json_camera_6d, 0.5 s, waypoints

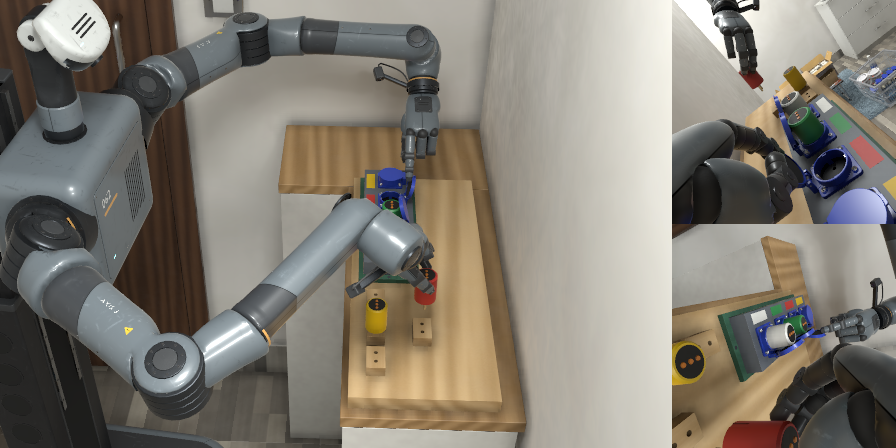R 143 87 1480, 52 59 62, -22 -61 76, 28, tips 18 24 123, 26 69 124, 6 69 125, -14 43 56. L 155 -123 1816, -2 89 46, -1 -46 89, 0, tips 35 -77 95, 30 -110 121, 6 -40 64, -13 -38 59. Base. Camera 1175, 1 -77 -63
{"right": {"position": [0.143, 0.087, 1.480], "rotation": [-0.827, 0.530, 0.189, -0.219, -0.613, 0.759], "gripper": 0.028, "thumb": [0.018, 0.024, 0.123], "index": [0.026, 0.069, 0.124], "middle": [0.006, 0.069, 0.125], "ring": [-0.014, 0.043, 0.056]}, "left": {"position": [0.155, -0.123, 1.816], "rotation": [-1.000, -0.012, -0.013, -0.006, -0.462, 0.887], "gripper": 0.000, "thumb": [0.035, -0.077, 0.095], "index": [0.030, -0.110, 0.121], "middle": [0.006, -0.040, 0.064], "ring": [-0.013, -0.038, 0.059]}, "base": [0.000, 0.000, 0.000]}

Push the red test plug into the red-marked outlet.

{"right": {"position": [0.132, 0.035, 1.482], "rotation": [-0.849, 0.455, 0.268, -0.089, -0.623, 0.777], "gripper": 0.013, "thumb": [0.020, 0.052, 0.114], "index": [0.025, 0.055, 0.121], "middle": [0.006, 0.054, 0.119], "ring": [-0.013, 0.042, 0.056]}, "left": {"position": [0.155, -0.123, 1.816], "rotation": [-1.000, -0.011, -0.014, -0.008, -0.463, 0.887], "gripper": 0.000, "thumb": [0.036, -0.077, 0.095], "index": [0.030, -0.109, 0.121], "middle": [0.006, -0.040, 0.065], "ring": [-0.013, -0.038, 0.060]}, "base": [0.000, 0.000, 0.000]}
